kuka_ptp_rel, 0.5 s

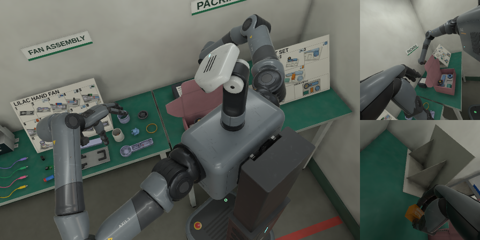R joints 83 60 -124 80 113 -81 162, 465 -437 852, -13 16 -98, -80 -60 1, 25, tips 17 26 123, 25 66 125, 6 67 124, -13 42 57. L joints -22 85 51 129 142 -76 -26, 362 245 1230, -9 -28 -96, -38 90 -22, 96, tips 17 13 122, 29 -106 123, 6 -107 125, -18 -107 121. Torso joints 723. Base. Camera -245 351 2004, 50 -30 -81, -63 -77 -10

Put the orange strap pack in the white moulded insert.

R: PTP_REL {A1 14.31, A2 12.01, A3 0.18, A4 11.73, A5 0.17, A6 -11.55, A7 1.34}
R: GRIP(9.7)
L: PTP_REL {A1 -0.06, A2 -0.04, A3 -0.04, A4 0.07, A5 -0.06, A6 0.06, A7 -0.04}
